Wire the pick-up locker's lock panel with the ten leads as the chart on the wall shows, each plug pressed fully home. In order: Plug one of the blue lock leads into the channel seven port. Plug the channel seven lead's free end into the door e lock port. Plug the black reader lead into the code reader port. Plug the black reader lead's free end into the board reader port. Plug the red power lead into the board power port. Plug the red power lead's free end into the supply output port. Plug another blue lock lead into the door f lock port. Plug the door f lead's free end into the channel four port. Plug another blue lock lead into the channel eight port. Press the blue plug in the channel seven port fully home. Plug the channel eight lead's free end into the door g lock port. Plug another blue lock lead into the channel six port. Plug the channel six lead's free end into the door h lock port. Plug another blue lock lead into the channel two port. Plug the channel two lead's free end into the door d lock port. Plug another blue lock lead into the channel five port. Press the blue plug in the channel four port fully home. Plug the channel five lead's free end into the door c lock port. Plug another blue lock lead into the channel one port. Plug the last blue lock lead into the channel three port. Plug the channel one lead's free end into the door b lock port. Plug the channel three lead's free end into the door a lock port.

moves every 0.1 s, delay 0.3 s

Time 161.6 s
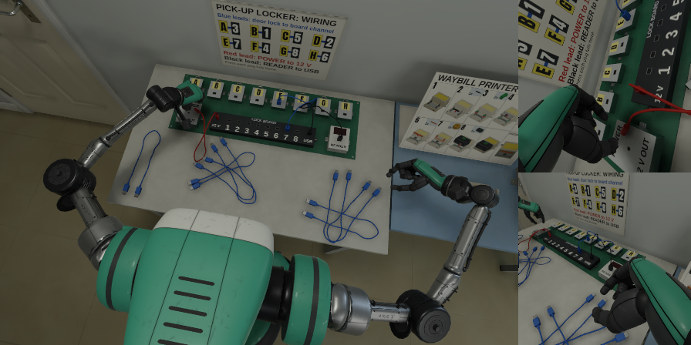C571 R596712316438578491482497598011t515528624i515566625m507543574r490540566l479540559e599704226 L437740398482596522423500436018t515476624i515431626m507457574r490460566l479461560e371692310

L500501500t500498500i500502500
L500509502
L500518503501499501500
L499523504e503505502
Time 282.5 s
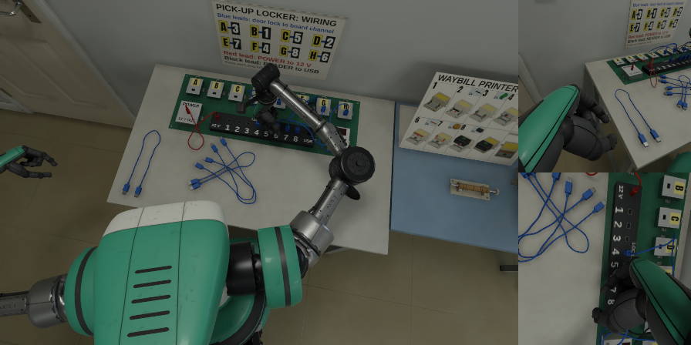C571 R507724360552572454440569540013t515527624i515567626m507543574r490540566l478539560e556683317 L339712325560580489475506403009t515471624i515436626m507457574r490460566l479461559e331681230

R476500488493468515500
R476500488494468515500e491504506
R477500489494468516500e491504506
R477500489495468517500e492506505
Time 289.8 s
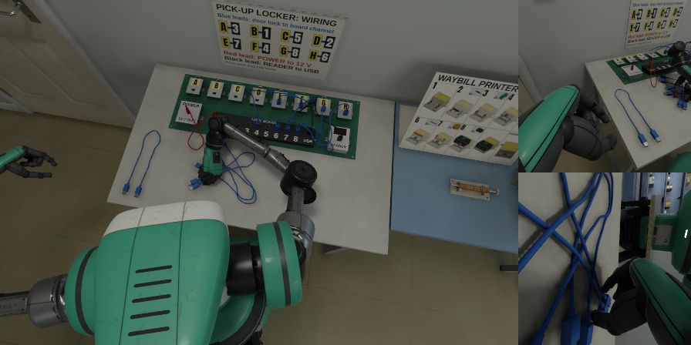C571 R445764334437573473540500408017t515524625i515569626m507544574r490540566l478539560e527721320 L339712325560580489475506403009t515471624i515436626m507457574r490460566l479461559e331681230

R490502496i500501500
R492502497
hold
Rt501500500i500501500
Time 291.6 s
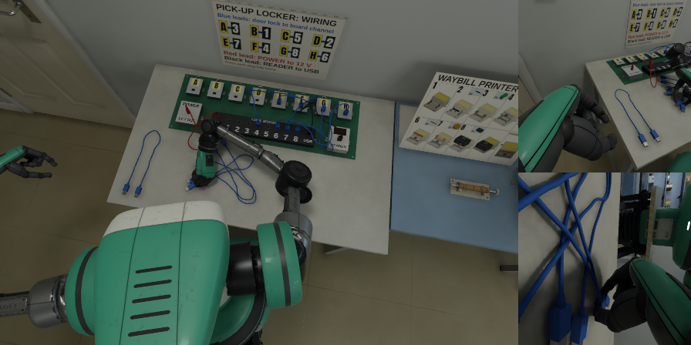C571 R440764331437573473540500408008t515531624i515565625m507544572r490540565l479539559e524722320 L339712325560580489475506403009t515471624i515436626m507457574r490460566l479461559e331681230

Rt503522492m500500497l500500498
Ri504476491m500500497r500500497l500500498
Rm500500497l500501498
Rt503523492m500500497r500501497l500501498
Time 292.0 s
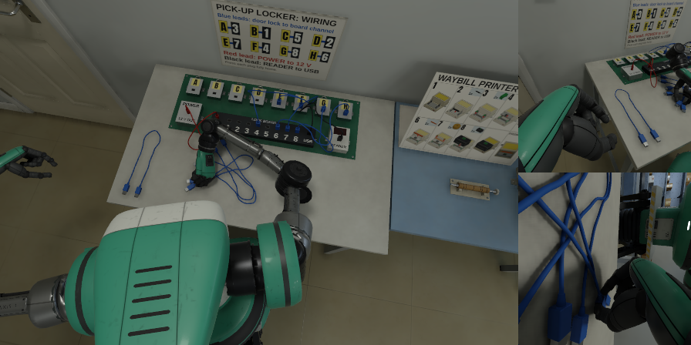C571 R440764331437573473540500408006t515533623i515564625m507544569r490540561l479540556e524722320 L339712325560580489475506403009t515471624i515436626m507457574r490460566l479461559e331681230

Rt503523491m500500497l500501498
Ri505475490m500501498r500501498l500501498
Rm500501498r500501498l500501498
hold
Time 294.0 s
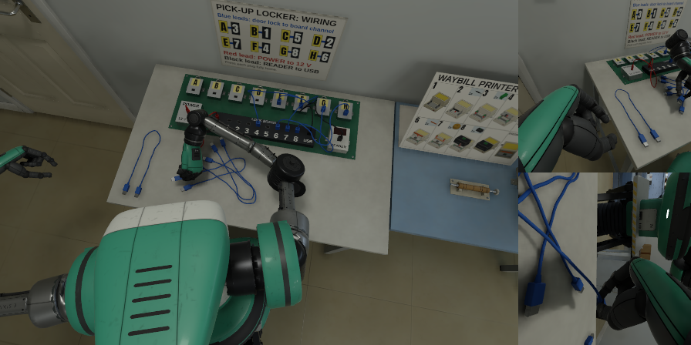C571 R427744331437573473540500408000t511536623i516557624m507545563r490544556l478542551e513712326 L339712325560580489475506403009t515471624i515436626m507457574r490460566l479461559e331681230

R475445503516497498500t505512496i502491497e474449505
R488445506518497497500t504511497i501492498e484445503
R500445510519497496500e493443500
R516452513519496495500i501491497e506449498
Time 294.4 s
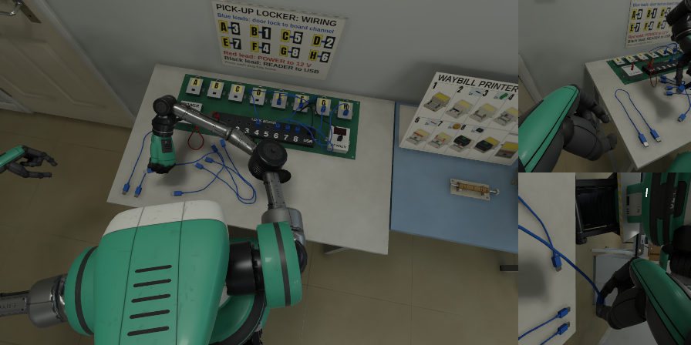C571 R412723332440578483543513411000t512536624i516557624m507545563r490544556l478542551e500694329 L339712325560580489475506403009t515471624i515436626m507457574r490460566l479461559e331681230

R529462516519495494500e518453497
R539476519520495493500t502506498i501494498m500500501r500499501e526464498
R545489520520495491500t501498502i500502502m499499512r500497511l501497509e531471497
R547498520519495490500t501499502e535476496
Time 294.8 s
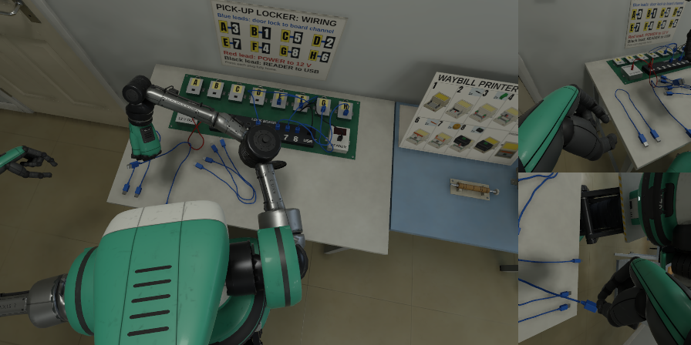C571 R413704336445583499548531418000t514542622i517553624m507545563r490544556l478542551e499677329 L339712325560579489475506403009t515471624i515436626m507457574r490460566l479461559e331681230

R548504519519495490500i500500502r500498508e536482495
R547510518519495489500t500503501i500497501e533489495
R539509515516496489500t500501500i500496500
R522506508t501512496i502487495m500500498r500500499l500500499
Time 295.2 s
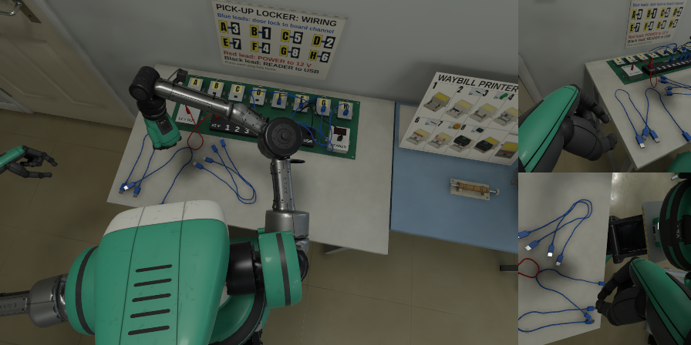C571 R431698345454586520558547433000t515540624i517555625m506543572r490540564l479539557e512664327 L339712325560579489475506403009t515471624i515436626m507457574r490460566l479461559e331681230

Rt502520493i503481492m500500497r500500497l500500497
R500500500500500499500t501514495i502488495m500500497l501500497
Rt501505499i500496499m500500497r500500497l501501497
Rt501504498m500500497r500500498l501500498
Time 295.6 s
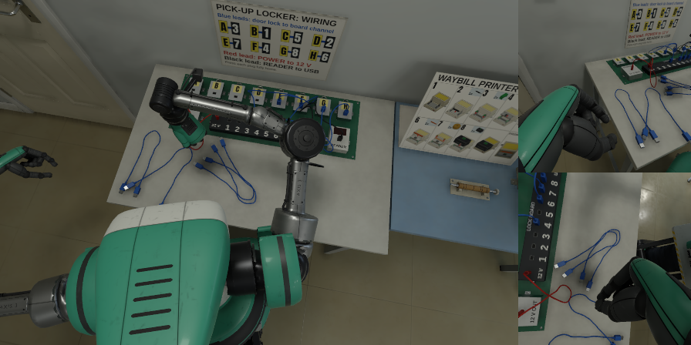C571 R446702352463586536568551448000t515542624i517552626m506544573r490540566l479539559e523661326 L339712325560580489475506403009t515471624i515436626m507457574r490460566l479461559e331682230

R501505498498503502500t501501499i500498499l500500499
R501515496496507504500t500492500i499506500m500500501r500500501l500500501
R501525495492513507500t500484500i498517501m500500504r500501503l500500503
R501530493488519511500t500483500i498519501m500500505r500501504l500500503
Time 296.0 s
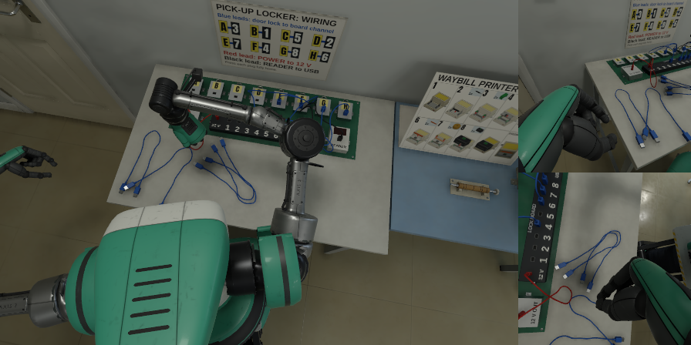C571 R446702352463586536568551447000t514542624i517553626m506544569r490540562l479540556e523661326 L339712325560580489475506403009t515471624i515436626m507457574r490460566l479461559e331682230

R502532493486523514500i499517500r500500502e524524501
R503533493484526515500i500507499r500500502l500500502
R503533493483527515500t501498500i500502499
R503532493482528516500t501500500
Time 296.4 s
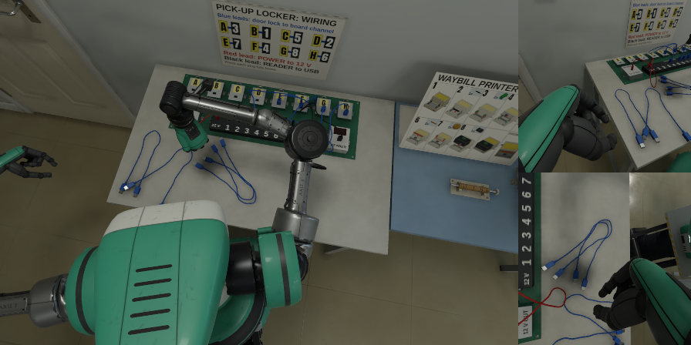C571 R446710350461586533553550432010t514529625i515564627m506544573r490541564l479539558e527667327 L339712325560579489475506403009t515471624i515436626m507457574r490460566l479461559e331682230

R502532492483528516500
R502533493483528516500e534529486
R502533492483527516500e533527483
R503534493484525515500e531527481
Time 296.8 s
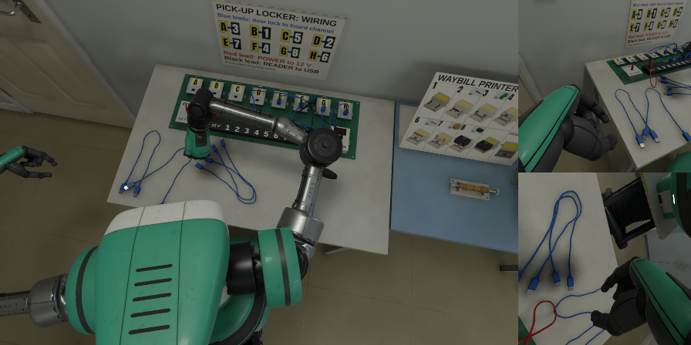C571 R447726346455584529506536407019t515523625i515571626m506544574r490541566l479539560e542683325 L339712325560579489475506403009t515471624i515436626m507457574r490460566l479461559e331682230

R501535495487522513500e523525483
R498535498490518511500
R495531500494511507500
R493526502497504503500
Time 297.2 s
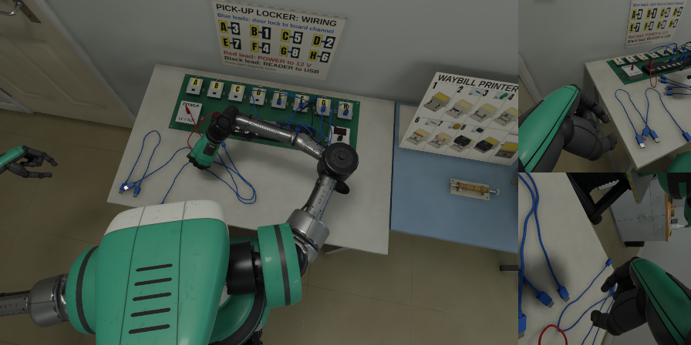C571 R448739343448581528466511407019t515523625i515571626m506544574r490541566l479539560e554693318 L339712325560579489475506403009t515471624i515436626m507457574r490460566l479461559e331682230

R494517503
R497508502t500501500
hold
hold
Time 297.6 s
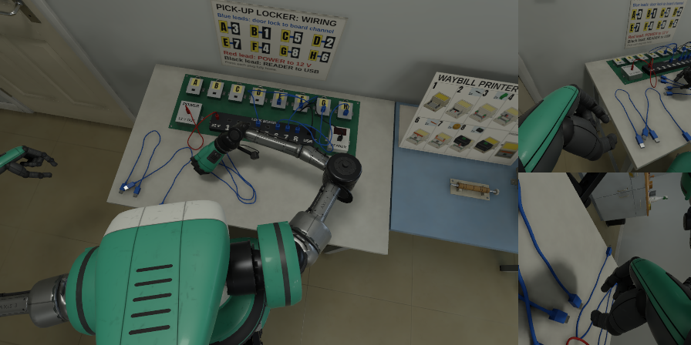C571 R445751343446579529453500412019t515523625i515571626m506544574r490541566l479539560e554700317 L339712325560580489475506403009t515471624i515436626m507457574r490460566l479461559e331682230

R499509500i500499500
R497519501500499499500t500505499i500495499m500500499r500500499l500500499
R495525501t500502500i500498500m501500500
R495523501t500504499i500496499m500500499e492507503
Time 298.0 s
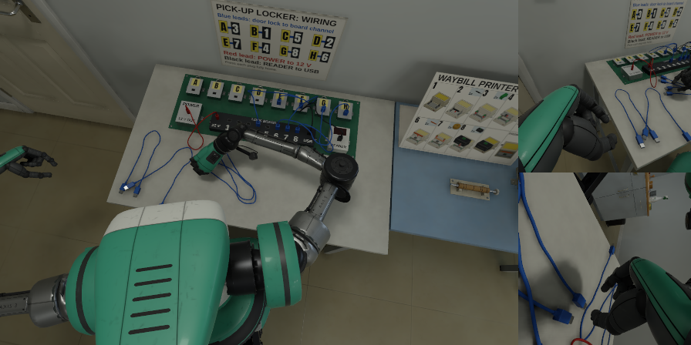C571 R445752343446579529453500412018t515524625i515571626m506544574r490541566l479539560e553701317 L339712325560580489475506403009t515471624i515436626m507457574r490460566l479461559e331682230

R496518501t500499500i500501500m500500501
R497512502500500500500l500500501
R498507501i499502501r500500501
hold
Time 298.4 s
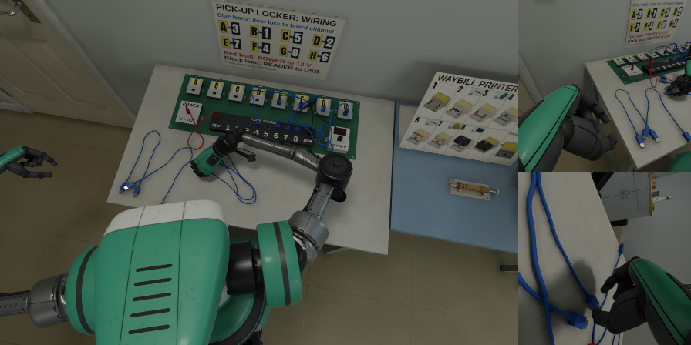C571 R443762344446579528454500411013t515527624i516567625m506544574r490541566l479539559e550704318 L339712325560580489475506403009t515471624i515436626m507457574r490460566l479461559e331682230

Rt500502500i500499500
Rt501508499i501494499m500500497r500500497l501500498
Rt501510498i502492498
Rt502516495i503484495m500500497l501500497
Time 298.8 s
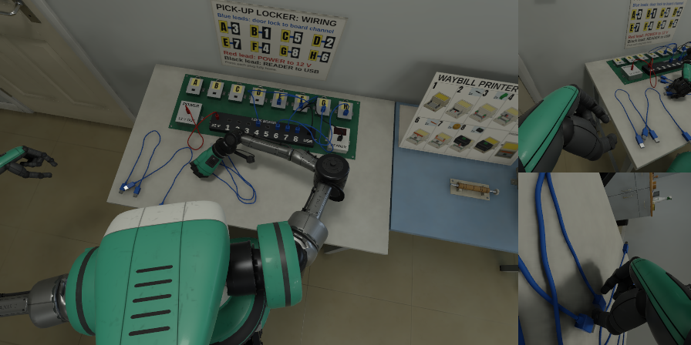C571 R443764344446579528454500411014t515526624i515567625m506544574r490541566l478539560e549705318 L339712325560580489475506403009t515471624i515436626m507457574r490460566l479461559e331682230

Rt502521492i504477491m500500497r500500497l500500497
Rm500500497
Rm500500497r500500497l500500498
Rt502517494i504480493m500500497r500500497l501501498
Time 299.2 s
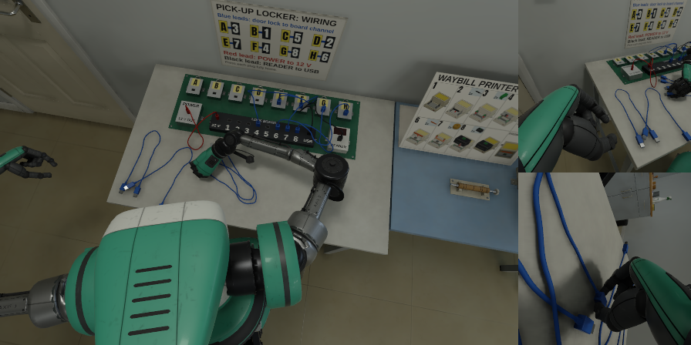C571 R442764344446579528454500411002t516536622i516562624m506544571r490540563l479539557e549705319 L339712325560579489475506403009t515471624i515436626m507457574r490460566l479461559e331682230

Ri504479492m500500497l501501498
Rm500500497r500501497l500501498
hold
R502501500t502518493i502478491m500500497r499501498l500500498
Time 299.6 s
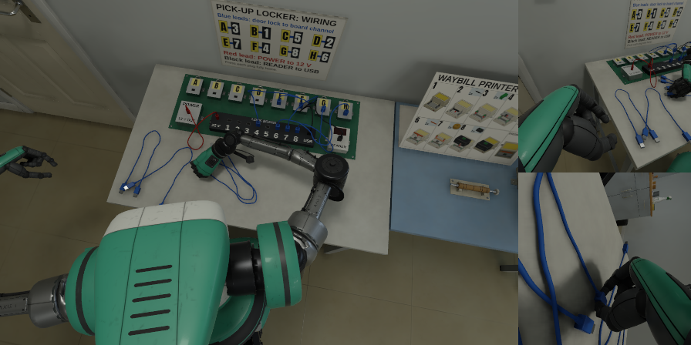C571 R442764344446579528454500411001t516537622i517562624m507544567r490540559l479540554e549705319 L339712325560579489475506403009t515471624i515436626m507457574r490460566l479461559e331682230

R502492500
R502479500
R506465497t502516494i503482494m500501499r500501499l500501499
R512458494500501500500t501509497i502490497e516479495
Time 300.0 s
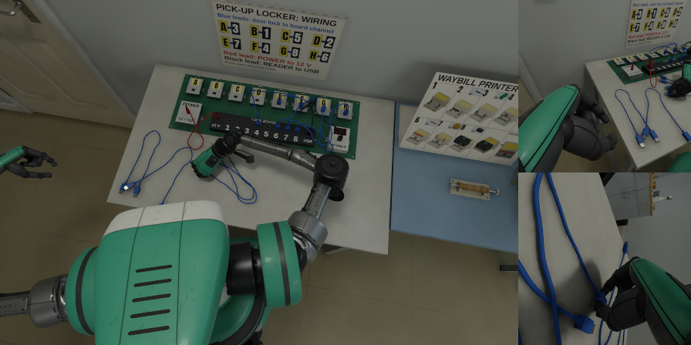C571 R443763344446579528454500411001t516536622i515561624m507544564r490541557l479541552e550705318 L339712325560579489475506403009t515471624i515436626m507457574r490460566l479461559e331682230

R520453491500504499500t501506499i501492498e525475488
R525451489501507499500t501508498i502489497r500501499e531475481
R527450488502510500500t502512496i502487496e533476475
R526452490502512500500t502515495i503485495
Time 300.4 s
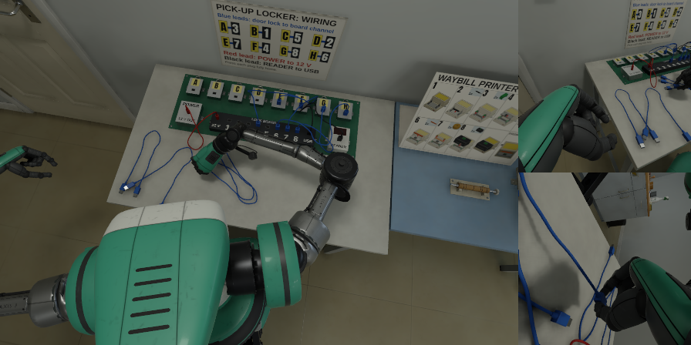C571 R446750343447579529453500412002t515536623i516561624m507545563r490542556l478541551e553699317 L339712325560579489475506403009t515471624i515436626m507457574r490460566l479461559e331682230

R525453493503513500500t502518493i503483493
R525455494503514500500t502520492i503481492
R526455496503515500500t503521492i503480492
R527456497503515500500t503522491i504479491
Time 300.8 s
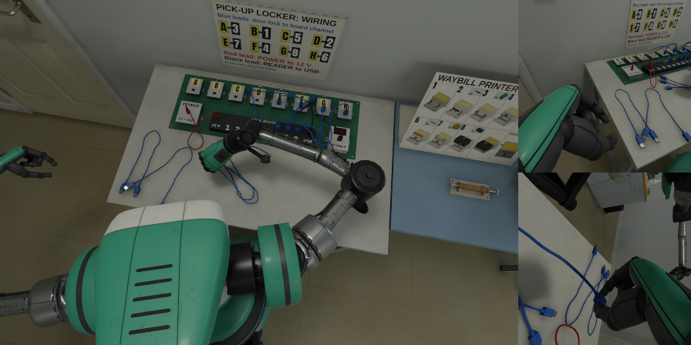C571 R458727339453578541438504421002t516535623i516561625m507545563r490543556l478542551e569688306 L339712325560579489475506403009t515471624i515436626m507457574r490460566l479461559e331682230

R529458498504515501500
R530459498504515502500
R532460497504515502500
R533461495505515502500
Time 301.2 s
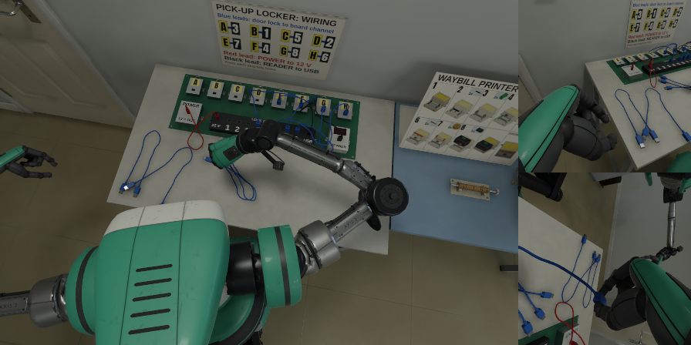C571 R468711338462576552425507435002t516536623i520560625m507545563r490543556l478542551e575684296 L339712325560579489475506403009t515471624i515436626m507457574r490460566l479461559e331682230

R535462493505514502500t508520492i497478490
R536462492505513502500
R536463490505513503500
R536463488505513503500t509520492i495478490
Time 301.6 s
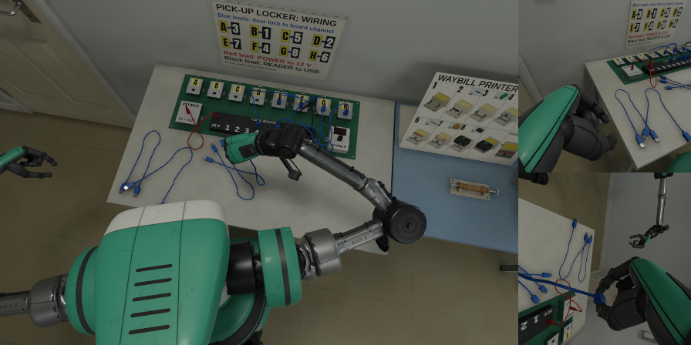C571 R482694337472571565412508453000t513537622i523560625m507545563r490543556l478542551e582682282 L339712325560579489475506403009t515471624i515436626m507457574r490460566l479461559e331682230

R537463487505512503500e504509470
R537462487505511503500t510521491i495477489e502511476
R537462487505510503500
R538461488505510502500i498477490
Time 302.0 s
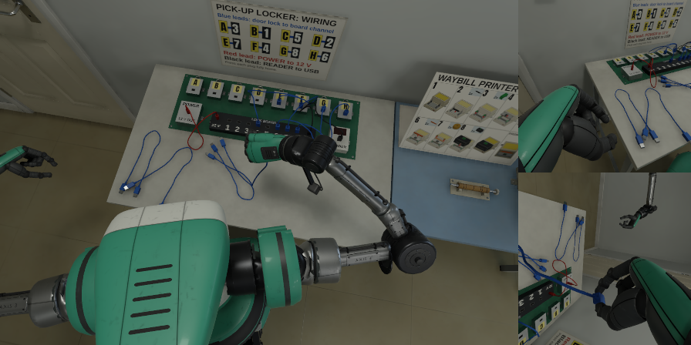C571 R499677333483564575404507473001t515536623i523560625m507545563r490543556l478542551e586684263 L339712325560579489475506403009t515471624i515436626m507457574r490460566l479461559e331682230

R537460488505509502500
R535459492505509503500t503522491i502480492
R524461507504507502500t499522491i503482493
R511464523503505501500
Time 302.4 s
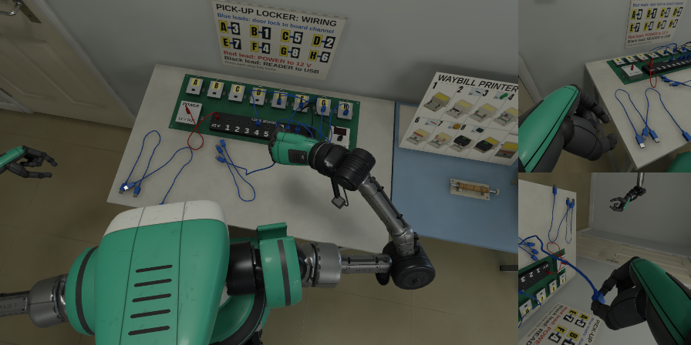C571 R515660328492558581401504487001t524536623i516560624m507545563r490543556l478542551e587687256 L339712325560579489475506403009t515471624i515436626m507457574r490460566l479461559e331682230

R500470533t496520492i502479492
R494476535
R493482529
R495487521
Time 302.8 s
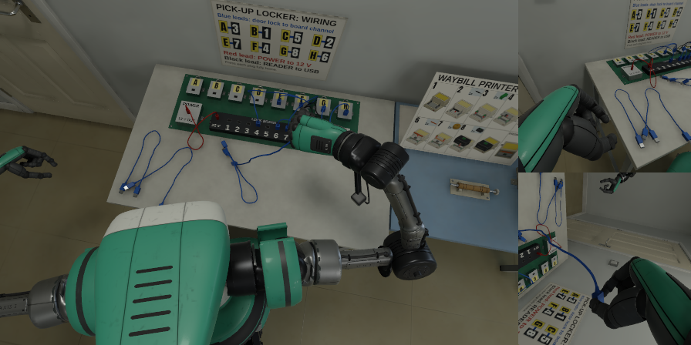C571 R522647333496554584400502495001t525537623i515560625m507545562r490543556l478542551e586684262 L339712325560580489475506403009t515471624i515436626m507457574r490460566l479461559e331682230

R498492511t496519492i504478491
Rt495512495i503484494
Rt494505498i502491497
Rt495506498
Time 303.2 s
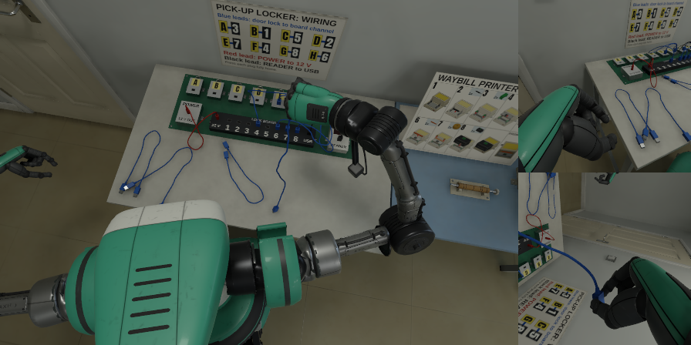C571 R519640345497554584400502495001t523537623i515561625m507545562r490543556l478542551e584676276 L339712325560580489475506403009t515471624i515436626m507457574r490460566l479461559e331682230

Ri501491497
Rt500509497i501492497
hold
hold
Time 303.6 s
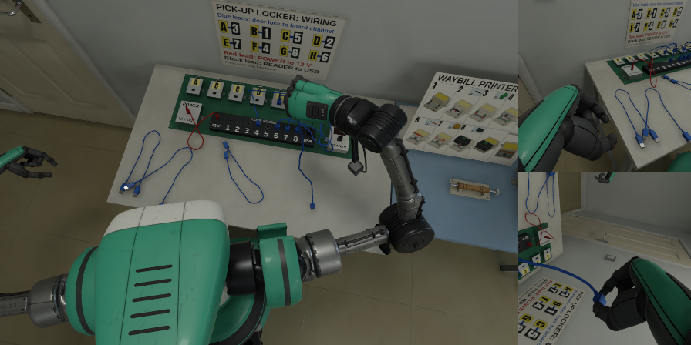C571 R519640345497554584400502495003t516534623i516561625m507545563r490543556l478542551e584676276 L339712325560580489475506403009t515471624i515436626m507457574r490460566l479461559e331682230

R496513504
R492526509
R489537513499498495500
R488541515497494488500t501510498i501490498
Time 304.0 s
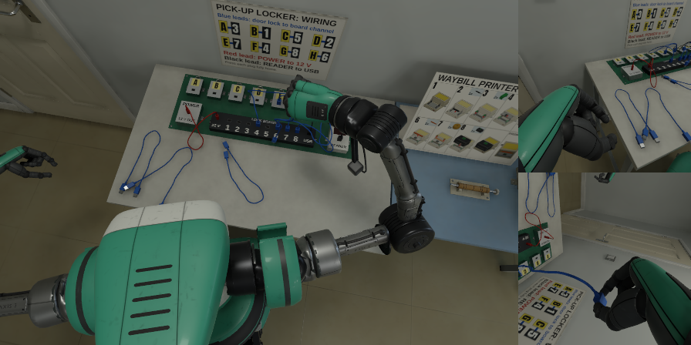C571 R519642345497554584400502495003t516535623i516561625m507545563r490543556l478542551e584677276 L339712325560580489475506403009t515471624i515436626m507457574r490460566l479461559e331682230

R486543516496490482500
R486542516496488479500t501511497i502489497
R487539515496487477500
R488537514496486476500
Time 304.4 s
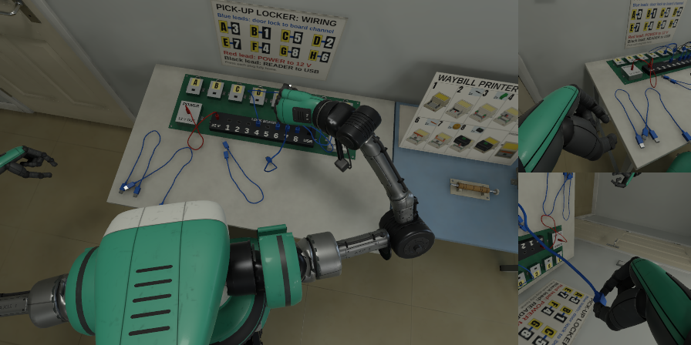C571 R514658351499556583402517487003t517535624i515561625m507545563r490543556l478542551e584679276 L339712325560580489475506403009t515471624i515436626m507457574r490460566l479461559e331682230

R488534512496485475500t501513495i502486495e488493529 Le501500500
R489533512496484474500t501516494i502484494e486492529
R489531511496483474500t501518493i503481493
R490530511496483474500t501520492i503479492
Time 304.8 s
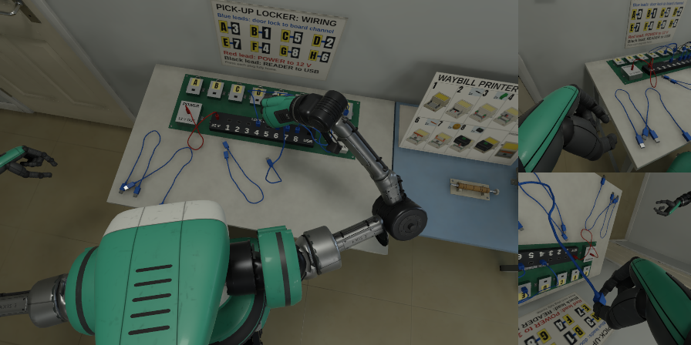C571 R509674356502561580418546467002t517535624i516561625m507545563r490543556l478542551e580677287 L339712325560580489475506403009t515471624i515436626m507457574r490460566l479461559e331682230

R490529510496482474500t502522490i504477490
R490528510496482474500
R490528510496481475500
R490527510496481475500t501522491
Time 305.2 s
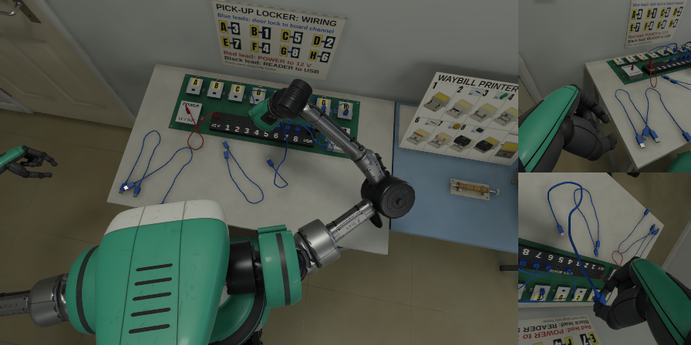C571 R505687361505563577451569447002t517536623i515561625m507545563r490543556l478542551e573675299 L339712325560580489475506403009t515471624i515436626m507457574r490460566l479461559e331682230

R490526510496481474500t501518493i504480492e476494524
R490526510496481474500t501516495i503483494e476494522
R489525510496481475500t501518493i503480492e475488519
R489526510495480475500t501521492i502478491e474481516 Le500498501
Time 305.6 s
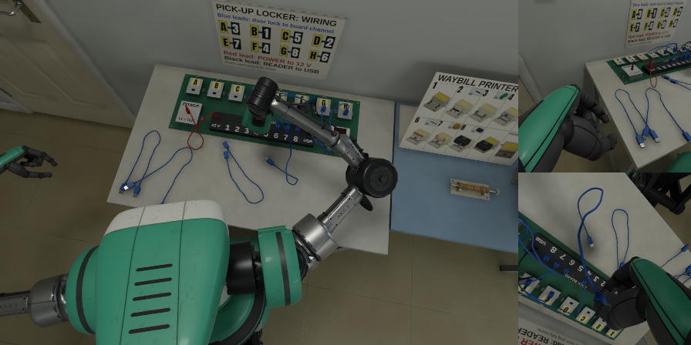C571 R501699365508565576495576435002t517536623i516561625m507545563r490543556l478542551e563674310 L339712325560580489475506403009t515471624i515436626m507457574r490460566l479461559e331682230

R488525511496480475500t502522491i503477490e471474513
R488527511496481474500e467474513
R487525512496481475500e462475513
R487525512496481475500e461485514
